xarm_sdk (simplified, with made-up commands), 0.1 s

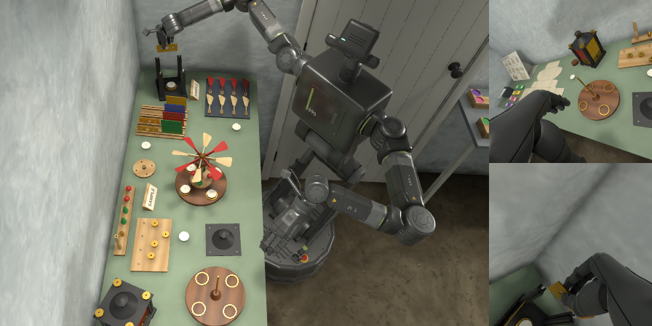R 206 -769 238, -4 -4 -100, -31 -95 5, 0, tips 16 40 124, 22 54 126, 4 52 125, -13 49 122, -28 50 110. L 484 203 287, 0 0 -100, -100 0 0, 96, tips 15 12 123, 21 -106 124, 4 -106 125, -13 -107 122, -28 -104 102. Base. Camera 1057 492 1521, -45 -37 -81, -73 67 10
right.set_servo_cartesian([205.8, -769.0, 237.7, 177.4, 1.2, -18.3])
right.set_gripper_position(0)
right.move_thumb(15.6, 39.8, 124.1)
right.move_index(21.7, 53.8, 125.8)
right.move_middle(4.3, 52.4, 125.2)
right.move_ring(-12.9, 48.6, 121.5)
right.move_little(-27.8, 49.5, 109.7)
left.set_servo_cartesian([484.2, 202.9, 286.5, 179.9, 0.0, -90.0])
left.set_gripper_position(850)
left.move_thumb(15.1, 12.0, 123.1)
left.move_index(21.1, -105.7, 124.2)
left.move_middle(4.0, -106.2, 125.3)
left.move_ring(-12.5, -106.9, 121.5)
left.move_little(-28.1, -104.4, 102.2)
base.move(0.0, 0.0, 0.0)

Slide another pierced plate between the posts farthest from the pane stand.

right.set_servo_cartesian([199.0, -775.7, 223.4, 177.1, 1.6, -22.0])
right.move_thumb(15.7, 54.0, 119.0)
right.move_index(19.7, 42.8, 121.8)
right.move_middle(4.4, 50.7, 124.2)
right.move_ring(-12.2, 45.5, 120.0)
right.move_little(-27.5, 50.2, 109.6)
left.set_servo_cartesian([483.9, 203.0, 286.6, 180.0, 0.1, -90.0])
